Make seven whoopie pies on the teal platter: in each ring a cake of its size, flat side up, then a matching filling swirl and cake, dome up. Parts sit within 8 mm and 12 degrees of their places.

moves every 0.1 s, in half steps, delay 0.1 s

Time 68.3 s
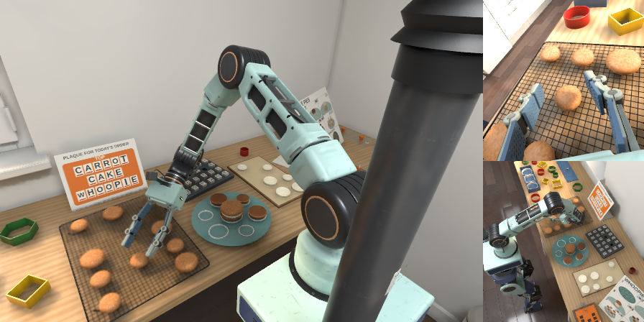C530 R436647382466553422408500540066e501536409

R498508494
R499508496
R499510498
R500510500
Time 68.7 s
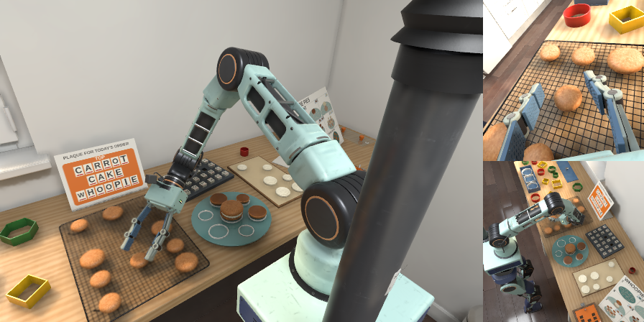C530 R436649381466553422408500540066e500537409

R501510502
R501510502
R500512500
R500512500
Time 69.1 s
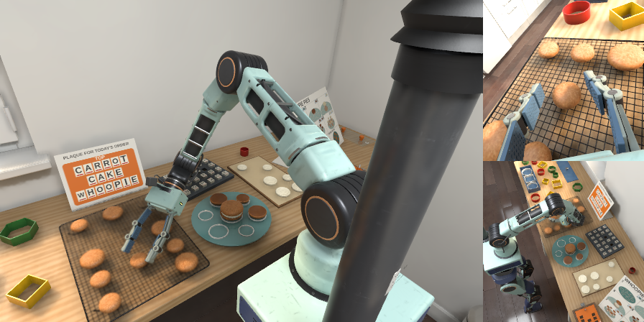C530 R436651381466553422408500540066e500539410

R500510500
R500510500
R500510500
R500510500
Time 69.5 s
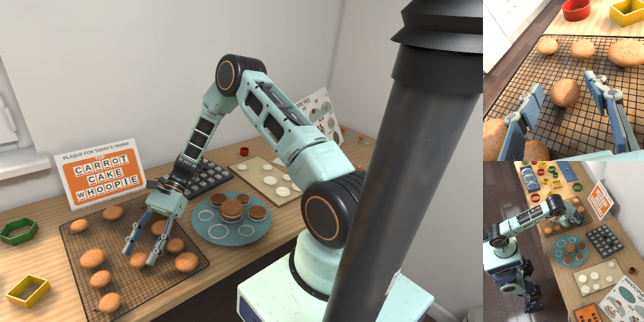C530 R436653381466553422408500540066e499541410

R500510500
R500500500
hold
hold
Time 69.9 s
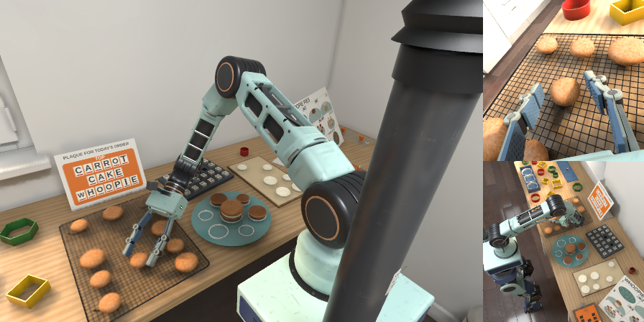C530 R436654381466552422408500540066e499542411

hold
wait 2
R500498500502500499496
R502498499502500499470
R502498499
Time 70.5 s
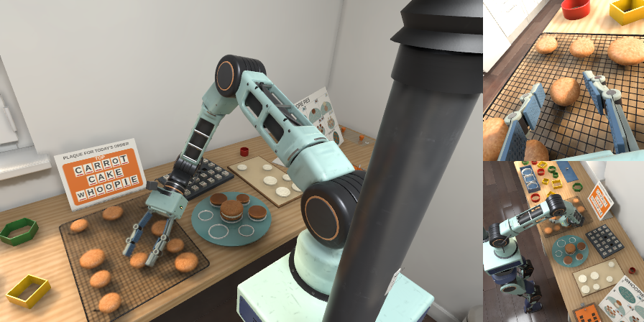C530 R436654381466553422408500540059e499541410

hold
hold
R500498500
R500490500
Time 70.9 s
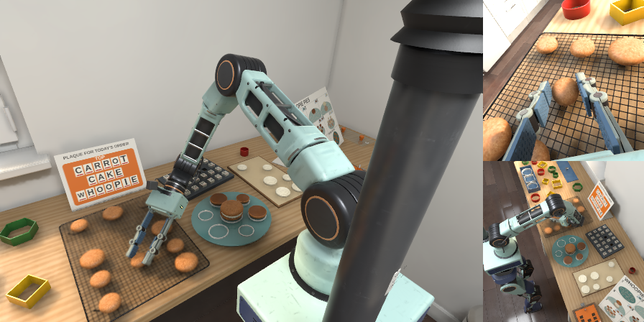C530 R436654381466553422408500540040e499541410

R499480498504500499500
R499470498513500496500
R499466496522500491496
R498470494533500485500
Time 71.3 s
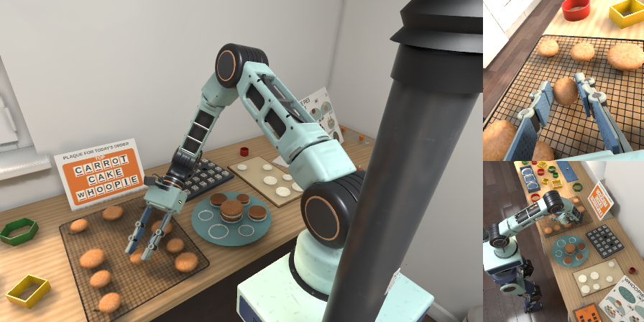C530 R436649381467559426408499540038e500535407

R497478492544500479500
R497482492549500477500
R497484492549500477500
R496486495548500478500
